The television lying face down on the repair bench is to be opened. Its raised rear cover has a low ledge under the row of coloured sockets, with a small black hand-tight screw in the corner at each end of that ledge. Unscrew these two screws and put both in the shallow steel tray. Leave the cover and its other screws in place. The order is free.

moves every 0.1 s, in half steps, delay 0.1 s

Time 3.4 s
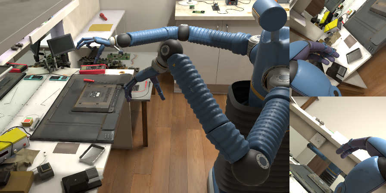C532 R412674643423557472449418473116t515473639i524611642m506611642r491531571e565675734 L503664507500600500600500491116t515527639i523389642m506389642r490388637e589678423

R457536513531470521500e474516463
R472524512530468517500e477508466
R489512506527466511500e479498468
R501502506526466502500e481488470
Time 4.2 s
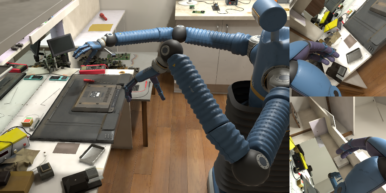C532 R406684647433563461482435426116t515473639i524611642m506611642r491531571e559671725 L503664507500600500600500491116t515527639i523389642m506389642r490388637e589678423

R521528544532480477500e483484469
R524526551531484475500e485482471
R525526555531488473500e485484469
R527526559531492473500e485486471
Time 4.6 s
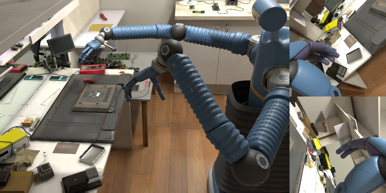C532 R411691657449580468485456412116t515473639i524611642m506611642r491531571e557667722 L503664507500600500600500491116t515527639i523389642m506389642r490388637e589679423

R527518559529496472500e487484471
R528518561527498472500e488488472
R528514561525500474500e487490471
R527510557522502475500e487490471
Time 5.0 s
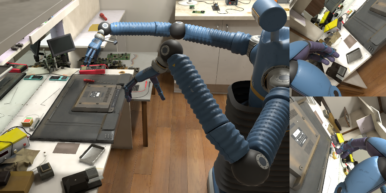C532 R417697670467593485481478404116t515473639i524611642m506611642r491531571e556664719 L503664507500600500600500491116t515527639i523389642m506389642r490388637e589678423

R526504551520504479500e484492475
R523504544517504483500
R520502538513504484500
R517498531510502488500
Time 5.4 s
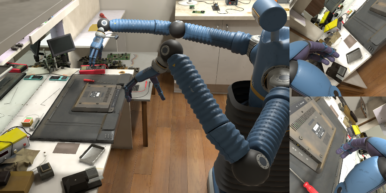C532 R422699681480598498477494403116t515473639i524611642m506611642r491531571e555661718 L503664507500600500600500491116t515527639i523389642m506389642r490388637e589679423

R514498523508502491500
R510498514505502495500e491506482
Re489510482
R504498503
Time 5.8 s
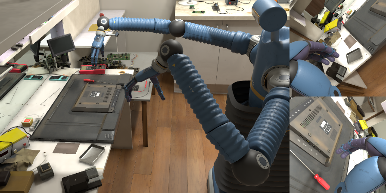C532 R424700685486599503475500403116t515473639i524611642m506611642r491531571e555661717 L504664507500600500600500491116t515527639i523389642m506389642r490388637e589679423

hold
hold
hold
hold
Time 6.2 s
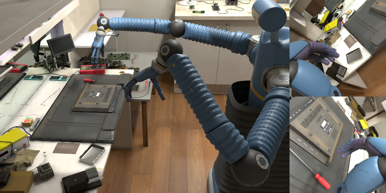C532 R424700685486599503475500403116t515473639i524611642m506611642r491531571e555660717 L504664507500600500600500491116t515527639i523389642m506389642r490388637e589679423

hold
R504494503
R506494503
hold
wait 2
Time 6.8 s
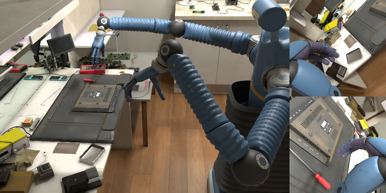C532 R425699685486599503475500403116t515473639i524611642m506611642r491531571e555660718 L504664508500600500600500491116t515527639i523389642m506389642r490388637e589679423

R504498501 L502498502
R502512500e488522484 L502510502e488528508
R502532502500500498500e486544488 L502528502e480556513
R502554502e485564493 L500546502e473580516
R502562502e486570502 L498554502498500498500e473584516
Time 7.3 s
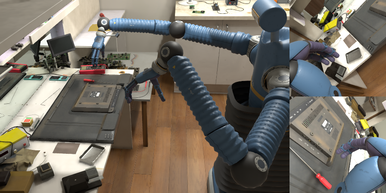C532 R425704685487599503475500403116t515473639i524611642m506611642r491531571e554668718 L504669507500600500600500491116t515527639i523389642m506389642r490388637e587688424

R502542500e489556502 L499542504e476570512
R504530501e490548500 L504532503e482556509
R506526503500500500500e488546500 L506528501e483554507
R504534503e488554500 L504532501e478562511
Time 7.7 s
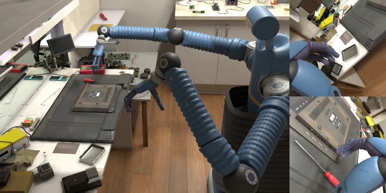C532 R424715685487599504475500403116t515473639i524611642m506611642r491531571e554678722 L503679508501600500600499491116t515527639i523389642m506389642r490388637e583700426

R502540500e488560502 L502538502e476568512
R502538500e489560504 L500536502e473568514
R504526501e489556506 L504532503e473566514
R506516503500500502500e489554506 L508522501e469566515
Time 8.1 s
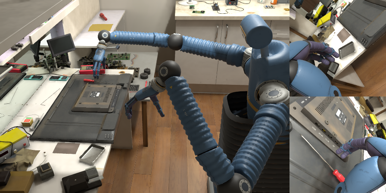C532 R424724685488599504475501403116t515473639i524611642m506611642r491531571e553690725 L503687507501600500600499491116t515527639i523389642m506389642r490388637e579714427

R506500501e489542502 L508506501500500502500e469552517
R504486501500500502500 L506492501e480526513
L506488501
hold
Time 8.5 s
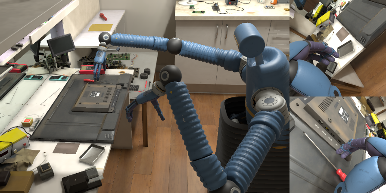C532 R424724685487599504475500403116t515473639i524611642m506611642r491531571e552693727 L503689507500600500600500491116t515527639i523389642m506389642r490388637e575719430

hold
R500508502
R498500500t500502501i500498500m500498500
R491496494t500505502i500495500m500495500
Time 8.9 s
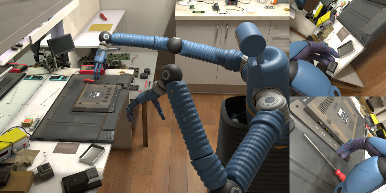C532 R425724685487599504475500403116t515473639i524611642m506611642r491531571e552694726 L504689507500600500600500491116t515527639i523389642m506389642r490388637e575720430

R482498489t500507502i500492500m500492500
R474500486t500509502i500491500m500490500
R472500487500502500500t500510501i500490500m500490500
R472498485t500508503i500490500m500490500
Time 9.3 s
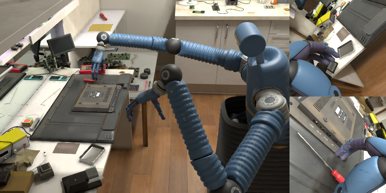C532 R420724683487599503475500403103t515483641i524600642m506600642r491531571e548693719 L504689507500600500600500491116t515527639i523389642m506389642r490388637e575720429

R474498486t500510500i500490500m500490500
R474500486i500490500m500489500
R474500486500502502500t500504498i500490500m500489500
R474500486t499503500i500489500m500489500
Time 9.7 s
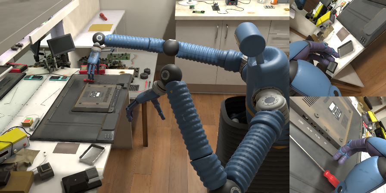C532 R414725680487599503474500403078t515494643i524586642m506586642r491531571e543691708 L504689507500600500600500491116t515527639i523389642m506389642r490388637e575720430

R476498488t500508498i500489500m500490500
R485498491t500509500i500490500 L502496502
Rt500507501i500495500m500495500
Rt500507501i500497500m500496500
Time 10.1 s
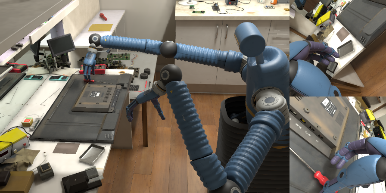C532 R409725677487599503474500404059t515500643i524573642m506575642r491531571e539689699 L504689507500600500600500491116t515527639i523389642m506389642r490388637e575720430

Rt500509501
Rt500501500i500498499
Rt500511501i499493498m500493498r500501497
Rt500502500i499500500m501500500r500500499
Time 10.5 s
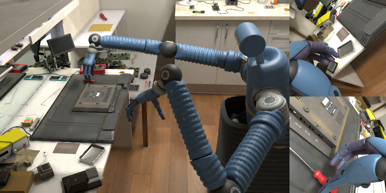C532 R409725677487599503474500404049t515507644i524570642m506571642r491531571e539689699 L504689507500600500600500491116t515527639i523389642m506389642r490388637e575720430

Ri500501501m500501500r500500501
Rt500499500i501504501m500503501
Rt500501500
Ri500501500
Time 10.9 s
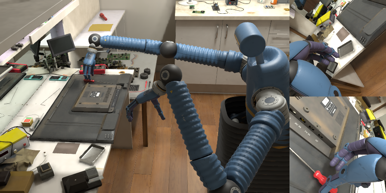C532 R409725677487599503474500404045t515511644i524571642m506571642r491532571e539689699 L504689507500600500600500491116t515527639i523389642m506389642r490388637e575720430

R508496501
hold
hold
hold
R504508501
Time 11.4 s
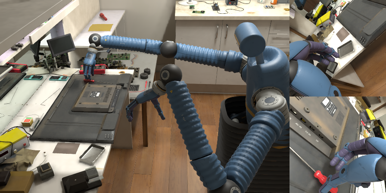C532 R409725678487599503474500404044t515512644i524571642m506571642r491532571e540689700 L504689508500600500600500491116t515527639i523389642m506389642r490388637e575720430

R506518501
R506526501
R506524503
R504520501
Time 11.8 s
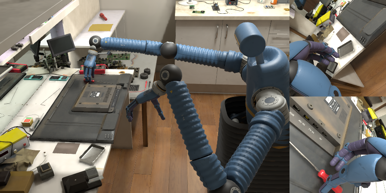C532 R409730678487599503474500404044t515512644i524571642m506571642r491532571e540692702 L504689508500600500600500491116t515527639i523389642m506389642r490388637e575720430

R504516501
R504514501
R506514503
R506508501
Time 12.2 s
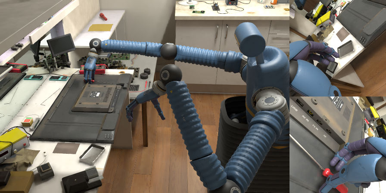C532 R409733677486599503474500404044t515511644i523571642m506571642r491532571e540694702 L504689507500600500600500491116t515527639i523389642m506389642r490388637e575719430

R504508503
hold
hold
Ri501501501
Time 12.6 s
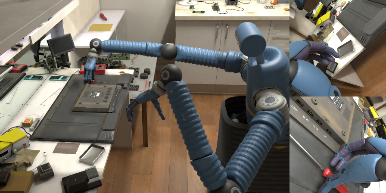C532 R409733677486599503474499404045t515511644i524570641m506571642r491532571e540694702 L504689507500600500600500491116t515527639i523389642m506389642r490388637e575720430

hold
Rt500501500
R506504503t500503500i500499501m500497500
R506500503t500507500i500495501m500494500
R504498503t500510500i500491500m500491500
Rt500511500i500489500m500490500
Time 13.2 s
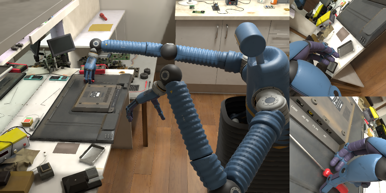C532 R409733677487599503474499404036t515517644i524568642m506566642r491532571e540694702 L504689507500600500600500491116t515527639i523389642m506389642r490388637e575720430

Rt500505500i500489500m500495500
Rt500505500i500496500m500495500
Rt500501500m500499500
Rt501511500i499497498m500496498r500500498
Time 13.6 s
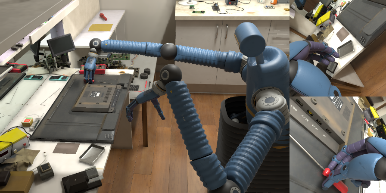C532 R409733677487599503474500404019t515524644i524558642m506558642r491532571e540694702 L504689507500600500600500491116t515527639i523389642m506389642r490388637e575720430

Rt501523499i498491497m500491496r500500496
Rt502530497i498488495m500488494
Rt502526498r500500496
Rt502524498i498488496m499488495r500501496
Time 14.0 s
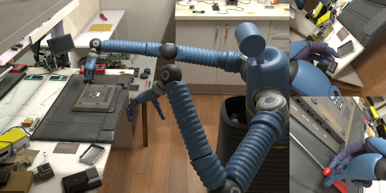C532 R409733678487599503474500404015t514528644i524557642m507558642r491532567e540694702 L504689507500600500600500491116t515527639i523389642m506389642r490388637e575720430

Rt502522498i498489496
Rt502520499m499489496r500501497
Rt502519499i498490497m500490496r500501497
R508488501t502517499i498491497r500501497
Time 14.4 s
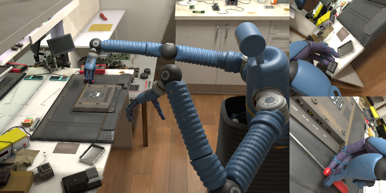C532 R409733677487599503474500404015t514528645i524557642m506557642r491533562e540694702 L504689507500600500600500491116t515527639i523389642m506389642r490388637e575720430

R512470500r500501497
R519444497t502515499i499492497m499492496
R528420492t501511500i500494498m499494497r499502498
R538404490
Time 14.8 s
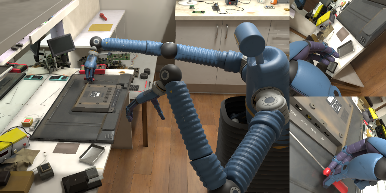C532 R411726677487599504474500404015t515527645i523557642m506557642r491534559e542690707 L504689508500600500600500491116t515527639i523389642m506389642r490388637e575720430

R546394491i499494498
R547392487t501512499
R543402483t501514499i498493498m500493497
R536420478497496506500
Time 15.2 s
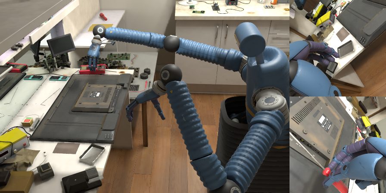C532 R420705674486599504474500404016t515527644i524557642m506557642r490536558e547682715 L504689507500600500600500491116t515527639i523389642m506389642r490388637e575720430

R531442473493490517500t501513500i499494498
R526460468491484529500t501511500m500494498
R522476465489480533500
R517484460489480533500t501513500m500493497
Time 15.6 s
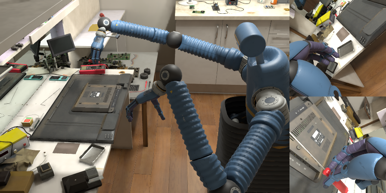C532 R425694668472596498482493402016t515527644i524557642m506558643r490536558e552683725 L504689508500600500600500491116t515527639i523389642m506389642r490388637e575720430

R515488460489480533500i499493497
R515488458488480535500t501514499m499492496
R514488462486480534500t501509500i499495498m499494497
R513488460487480532500t501512500i499494498m499493497
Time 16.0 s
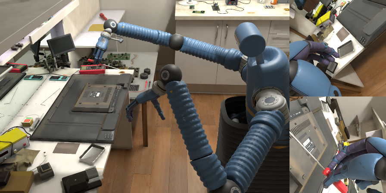C532 R426691658451586485499483402016t515527644i524557642m506557642r490536558e556692732 L504689507500600500600500491116t515527639i523389642m506389642r490388637e575720430

R512488462489480533500t501512500m500494497
R513490460489480533500
R513490460488480535500t501513499
R513490460488480535500m500493497
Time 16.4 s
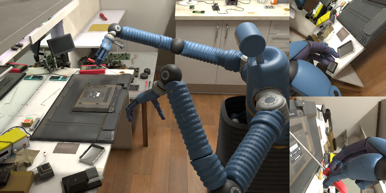C532 R428688649436571470518476405016t515527645i524557642m506557642r490536558e557702734 L504689507500600500600500491116t515527639i523389642m506389642r490388637e575720430

R512490462489480533500t501514499
R511490459489480533500t501512500
R509490459488480535500t501511500m499494497
R511490459488480535500t501510500i499495498
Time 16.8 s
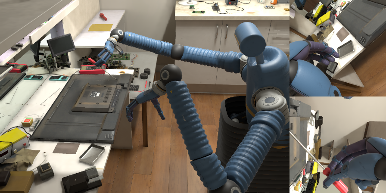C532 R429686639426551456537475410016t515527644i524557642m507557642r490536558e556713732 L504689507500600500600500491116t515527639i523389642m506389642r490388637e575720430

R511490461489480533500
R509490461489480533500t501510500
R507490459488480535500
R507492459488480535500
